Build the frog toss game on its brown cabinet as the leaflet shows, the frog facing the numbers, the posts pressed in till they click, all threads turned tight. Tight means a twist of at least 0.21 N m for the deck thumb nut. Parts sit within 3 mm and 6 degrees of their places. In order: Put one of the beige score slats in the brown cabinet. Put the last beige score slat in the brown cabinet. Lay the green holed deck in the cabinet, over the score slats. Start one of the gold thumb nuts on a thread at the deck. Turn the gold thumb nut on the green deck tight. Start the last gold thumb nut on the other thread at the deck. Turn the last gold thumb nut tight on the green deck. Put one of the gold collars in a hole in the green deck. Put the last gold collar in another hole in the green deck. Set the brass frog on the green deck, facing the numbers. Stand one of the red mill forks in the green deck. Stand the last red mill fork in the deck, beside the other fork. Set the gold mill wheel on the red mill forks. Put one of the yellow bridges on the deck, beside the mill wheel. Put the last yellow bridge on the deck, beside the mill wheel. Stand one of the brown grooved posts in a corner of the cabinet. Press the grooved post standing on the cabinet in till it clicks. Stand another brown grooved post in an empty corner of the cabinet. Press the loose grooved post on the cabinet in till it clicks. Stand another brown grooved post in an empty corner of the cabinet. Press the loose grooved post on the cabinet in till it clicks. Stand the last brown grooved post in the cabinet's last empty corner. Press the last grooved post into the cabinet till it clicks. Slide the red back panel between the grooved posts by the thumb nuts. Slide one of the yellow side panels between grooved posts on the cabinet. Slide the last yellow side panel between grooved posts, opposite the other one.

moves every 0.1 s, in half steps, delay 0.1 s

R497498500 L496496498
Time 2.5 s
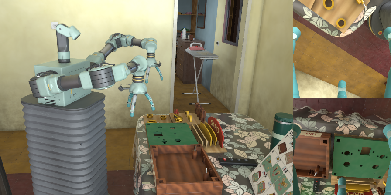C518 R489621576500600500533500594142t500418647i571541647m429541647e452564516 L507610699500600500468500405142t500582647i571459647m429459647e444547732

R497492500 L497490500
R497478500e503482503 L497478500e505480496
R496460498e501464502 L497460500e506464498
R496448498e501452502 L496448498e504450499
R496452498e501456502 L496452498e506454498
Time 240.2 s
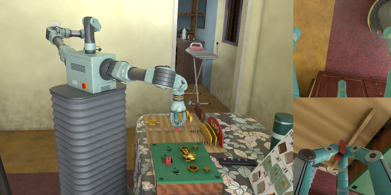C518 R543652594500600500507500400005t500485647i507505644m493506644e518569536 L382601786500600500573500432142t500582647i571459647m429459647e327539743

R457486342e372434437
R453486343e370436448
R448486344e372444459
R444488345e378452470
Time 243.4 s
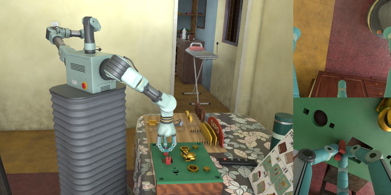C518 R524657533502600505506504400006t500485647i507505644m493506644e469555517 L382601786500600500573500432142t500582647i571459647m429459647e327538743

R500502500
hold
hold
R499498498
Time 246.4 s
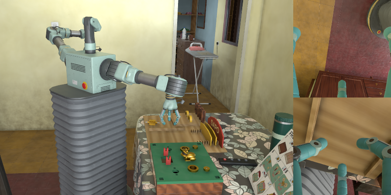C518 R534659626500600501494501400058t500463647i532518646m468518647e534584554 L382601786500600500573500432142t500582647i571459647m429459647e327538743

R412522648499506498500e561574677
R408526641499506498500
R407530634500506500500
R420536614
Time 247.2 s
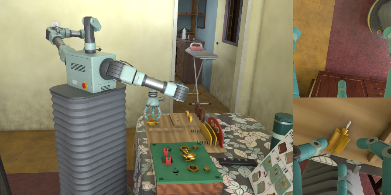C518 R510670666500600499488499401058t500463647i532518646m468518647e545606604 L382601787500600500573500432142t500582647i571459647m429459647e326538743

R499500498503500500500
hold
hold
R503516497
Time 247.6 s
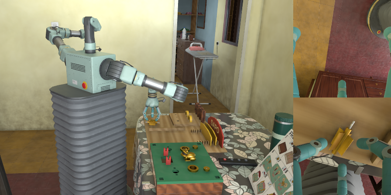C518 R510670666500600500488500401058t500463647i532518646m468518647e545608606 L382601786500600500573500432142t500582647i571459647m429459647e326538743

R504534499
R504546499
R502544499
R500528497
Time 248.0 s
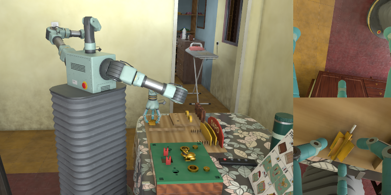C518 R510676666500600500488500401058t500463647i532518646m468518647e544610605 L382601786500600500573500432142t500582647i571459647m429459647e326538743

hold
R500502497
hold
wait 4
R500498497
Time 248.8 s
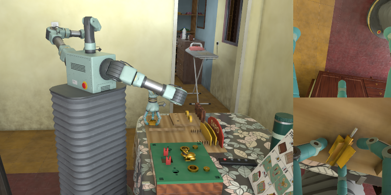C518 R510679666500600500488500401058t500463647i532518646m468518647e543612605 L382601786500600500573500432142t500582647i571459647m429459647e326538743

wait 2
Rt500509500i493496500m507496500
Rt500513500i490495500m510494500
Rt500513500i490494500m510494500
Rt500513500i490494500m511494500
Rt500511500i490494500m511494500
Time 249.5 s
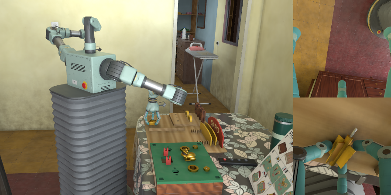C518 R510679666500600500488500401038t500474647i524514646m476514647e543612605 L382601786500600500573500432142t500582647i571459647m429459647e326538743

Rt500506500i491495500m505497500
Rt500500499i496497500m499500499
Rt500504498i498498499m505497498
Rt500509497i495495497m510494496
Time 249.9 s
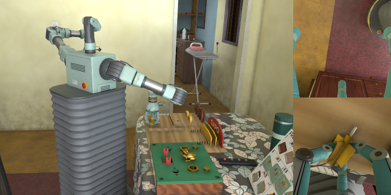C518 R510678666500600500488500401024t500481648i516510647m481511648e543612605 L382601786500600500573500432142t500582647i571459647m429459647e326538743

Rt500511496i492494495m513492495
R502488496t500511495i490493494m514491493
R502468493t500511495i490493494m514490492
R516444475500508500500i494494497m507492496
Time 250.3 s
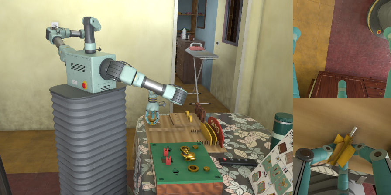C518 R510678666500600500488500401016t500483647i512509645m487511646e544612605 L382601786500600500573500432142t500582647i571459647m429459647e326538743

R534428444500518500500t500508497i498496499m504492498
R557430408500528500500t500509496i498495499m504492497
R574438381500536500500t500510495i497494498m505491496
R584452365500540500500t500512495i496493497m506490496
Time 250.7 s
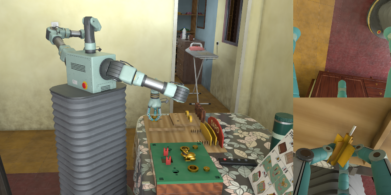C518 R515669659500600500480500402014t500483647i510509644m489510645e545605596 L382601787500600500573500432142t500582647i571459647m429459647e326538743

R588464357500542500500t500512494i495493496m506489495
R583470351500544500500
R573472346500544500500
R558470343500544500500i496493497m506488495
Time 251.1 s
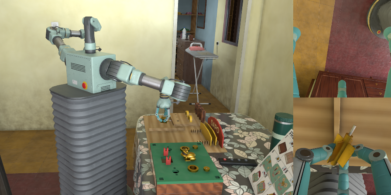C518 R529662637500600500458500409014t500483646i510508644m489510645e541593568 L382601786500600500573500432142t500582647i571459647m429459647e326538743

R543470337500544500500
R526470335500544500500
R512470331499544498500
R498470332499544498500t500513494i497493497m505488495e382398402
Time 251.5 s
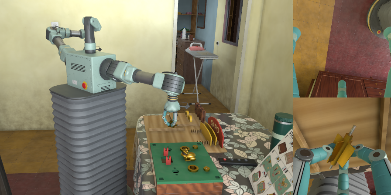C518 R538658611499600500437500423014t500483646i510508644m489510645e527576544 L382601786500600500573500432142t500582647i571459647m429459647e326538743

R487470331500544500500e374408417
R478470333500544500500e370420428
R468472333500544500500i498493498e367426440
R462470335500544500500e365436450
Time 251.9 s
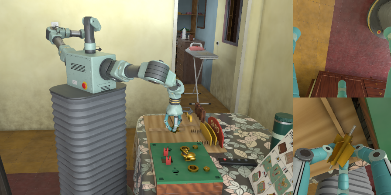C518 R537653583500600500419500441014t500483646i510508644m489510645e507560529 L382601786500600500573500432142t500582647i571459647m429459647e327539743

R457472335500546500500m504487496e366444462
R457472335498546501500e370454469
R455472336498544501500
R456478340498542501500i499493499
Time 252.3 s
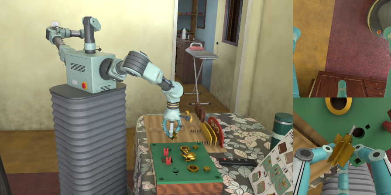C518 R531649555500600500407500464014t500483646i510508644m489510645e485550521 L382601786500600500573500432142t500582647i571459647m429459647e327538743

R458490346500540500500
R465510371499534498500
R474534410499524498500e466530486
R487540452e488532489
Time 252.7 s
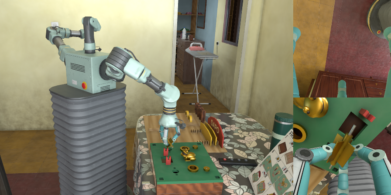C518 R525647530500600501401500487014t500483647i510508644m489510645e469547519 L382601786500600500573500432142t500582647i571459647m429459647e327538743

R494530479498506501500
Rt500514494i499492498m503487496
hold
hold
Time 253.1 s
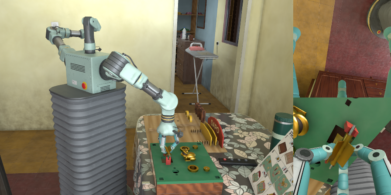C518 R523653524500600500400500492014t500483647i510508644m489509645e468551517 L382601786500600500573500432142t500582647i571459647m429459647e327538743

hold
hold
Rt500515493i500491498m503488496
R500500500501502502500
R500502503503506503500
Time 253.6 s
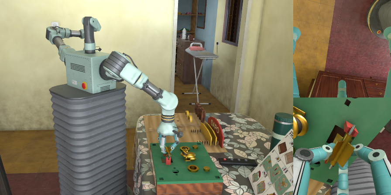C518 R523653524499600500400499493014t500483647i510508644m489509645e468551517 L382601786500600500573500432142t500582647i571459647m429459647e327538743

R498504504502510506500
R498504504501512507500
R498506504499510506500
R500508503
